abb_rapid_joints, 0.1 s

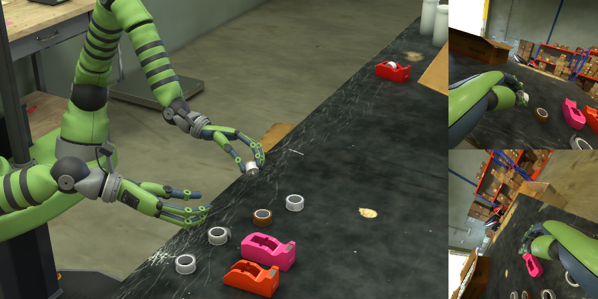R joints 56 64 95 91 -87 37 108, 791 -224 225, 38 91 -17, 84 -42 -36, 22, tips 20 67 141, 23 104 144, 6 102 144. L joints -43 31 -34 123 19 -38 39, 707 85 85, 63 -50 -60, -74 -62 -26, 27, tips 18 -63 142, 23 -104 144, 6 -105 145. Torso joints 445. Camera 1527 -1199 986, -49 73 -48, 84 54 -3
T_ROB_R: MoveAbsJ [55.8,64.2,95.4,91.2,-87.2,36.7,108.1], vmax, fine, tool0;
T_ROB_R: g_MoveTo 21.7;
T_ROB_R: Set_thumb [20.5,66.5,140.9];
T_ROB_R: Set_index [23.1,104.0,143.8];
T_ROB_R: Set_middle [6.3,102.4,143.7];
T_ROB_L: MoveAbsJ [-43.4,30.7,-33.6,123.0,19.2,-38.1,38.6], vmax, fine, tool0;
T_ROB_L: g_MoveTo 27.0;
T_ROB_L: Set_thumb [18.3,-62.5,142.3];
T_ROB_L: Set_index [23.2,-104.0,144.1];
T_ROB_L: Set_middle [6.2,-105.2,145.0];
Set_torso [444.8];

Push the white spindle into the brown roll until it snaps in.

T_ROB_R: g_MoveTo 22.0;
T_ROB_R: Set_thumb [20.7,66.8,140.9];
T_ROB_R: Set_index [23.2,104.2,143.8];
T_ROB_R: Set_middle [6.2,102.4,143.7];
T_ROB_L: MoveAbsJ [-40.6,28.9,-32.6,117.3,9.2,-25.2,34.4], vmax, fine, tool0;
T_ROB_L: g_MoveTo 12.3;
T_ROB_L: Set_thumb [19.7,-70.0,139.5];
T_ROB_L: Set_index [22.0,-99.0,144.7];
T_ROB_L: Set_middle [6.4,-100.7,145.2];
